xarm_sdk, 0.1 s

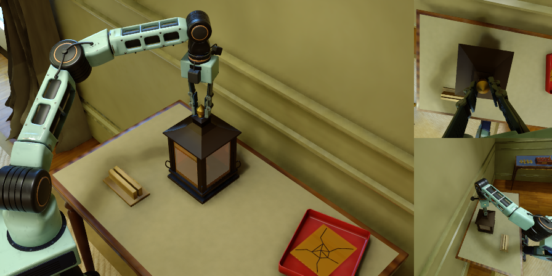R 589 126 300, 0 0 -100, 61 -79 0, 28. Base. Camera 0 -966 1285, 36 65 -66, 87 -50 -2
arm.set_servo_cartesian([589.0, 126.4, 299.8, 179.9, 0.0, 37.9])
arm.set_gripper_position(173)
base.move(0.0, 0.0, 0.0)

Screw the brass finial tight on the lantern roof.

arm.set_servo_cartesian([589.0, 125.9, 299.9, 179.9, 0.0, 38.9])
arm.set_gripper_position(119)
